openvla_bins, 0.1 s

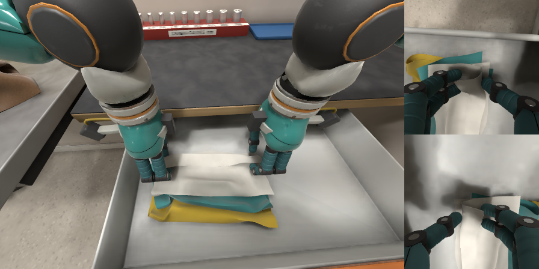R 120 48 297, 1 60 80, 7 80 -60, 26, tips 0 -22 146, 12 21 147, -12 21 147. L -83 58 289, 0 60 80, -8 -79 60, 26, tips 0 22 145, 12 -21 146, -12 -21 146. Base. Head -4 56. Camera 1030, 0 -56 -83

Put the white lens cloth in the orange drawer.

128 127 128 133 128 128 48 128 128 128 128 128 128 128 128 128 128 127 128 133 128 128 7 128 121 125 128 133 126 128 133 126 128 128 128 128 128
